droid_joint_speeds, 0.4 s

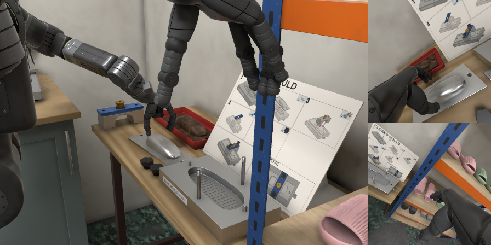R joints 102 109 -62 137 -82 87 -150, 250 -390 407, 0 0 -100, 100 0 0, 96, tips 15 -12 123, 21 106 124, 4 106 125, -13 107 122, -28 104 102. L joints 45 62 -74 117 24 -67 79, 420 282 74, 0 0 -100, -98 -22 0, 62, tips 15 -8 125, 24 -85 126, 6 -85 126, -10 -40 66, -21 -39 59. Torso joints 377. Base. Camera 62 -744 524, 37 85 -37, 92 -40 -1

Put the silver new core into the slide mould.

[0.00, 0.00, 0.00, 0.00, 0.00, 0.00, 0.00, 0.00, 0.000, 0.000, 0.000, 0.000, 0.000, 0.000, 0.000, 0.000, 0.000, 0.000, 0.000, 0.000, 0.000, 0.000, 0.000, -0.02, -0.01, -0.01, -0.04, -0.02, 0.03, 0.00, 0.36, 0.000, 0.000, 0.000, 0.000, 0.000, 0.000, 0.000, 0.000, 0.000, 0.000, 0.000, 0.000, 0.000, 0.000, 0.000, 0.000, 0.000, 0.000, 0.000]
